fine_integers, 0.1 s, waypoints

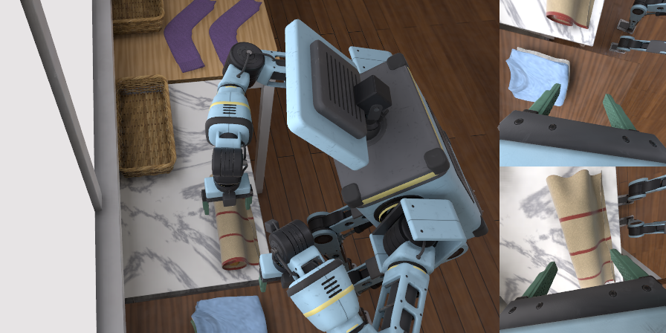R 482 32 90, -1 0 -100, -100 -3 1, 99. L 386 295 164, 0 1 -100, -100 -2 0, 80. Base. Camera 590 803 1389, -12 -56 -82, -99 14 4
48201,3169,9025,22446,-21860,-67,9931,38586,29494,16375,-22418,21947,62,8012,0,0,0

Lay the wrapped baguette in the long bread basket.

48224,3149,5273,22369,-22008,-37,9931,38591,29479,16359,-22483,21987,130,8012,-17,-35,-2
